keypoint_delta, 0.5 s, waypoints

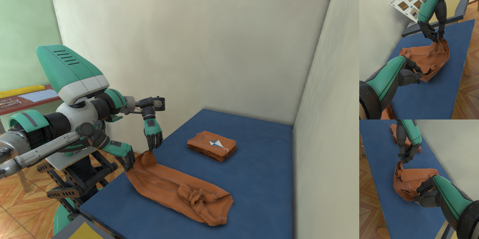R -217 489 618, 9 100 2, 98 -10 19, 0, tips 16 41 125, 22 57 125, 4 53 126, -12 48 121, -27 50 110. L -135 490 753, 4 100 -7, -33 8 94, 0, tips 15 -55 122, 20 -62 126, 5 -38 120, -12 -47 121, -28 -50 109. Base. Camera 585, 0 41 91, 100 -1 0

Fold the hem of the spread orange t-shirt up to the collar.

R518477483509499502509498500t506546469i497475487m500486492r500501501l500500500 L527475488499501504499501504t507464475i499529487m501502498r500499500l500499500 B500500500
